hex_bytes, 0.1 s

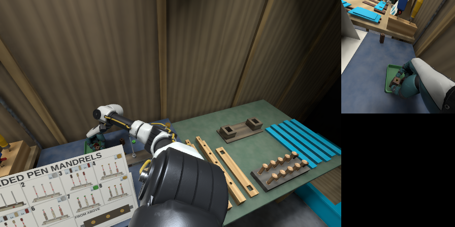R -368 651 491, 0 97 -26, -100 0 -3, 14, tips 16 26 124, 16 67 125, 6 44 64, -10 42 57, -22 41 52. Base. Head -79 40. Camera 1505, 1 64 76, 100 -1 0

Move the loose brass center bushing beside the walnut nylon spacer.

800800800800800800CFA80080080080080080080080080080180C8157F28097F6800800800800800
